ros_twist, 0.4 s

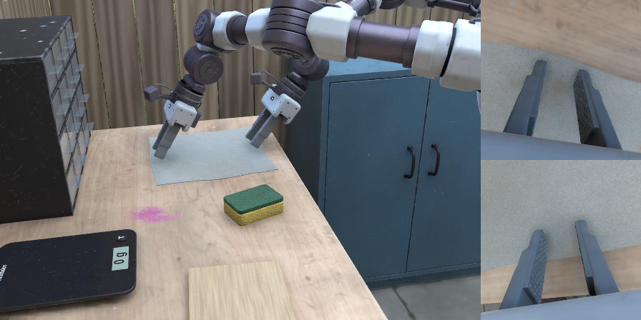R 592 184 13, 42 47 -78, 75 -66 0, 33. L 737 345 13, 34 38 -86, 75 -67 0, 32. Camera -44 1108 495, 53 -73 -42, -82 -57 -3

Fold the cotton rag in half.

right_twist: {linear: {x: -0.002, y: 0.000, z: -0.018}, angular: {x: 0.00, y: 0.00, z: 0.00}}
right_gripper: {position: 0.025}
left_twist: {linear: {x: -0.001, y: -0.001, z: -0.018}, angular: {x: 0.01, y: -0.02, z: 0.00}}
left_gripper: {position: 0.024}
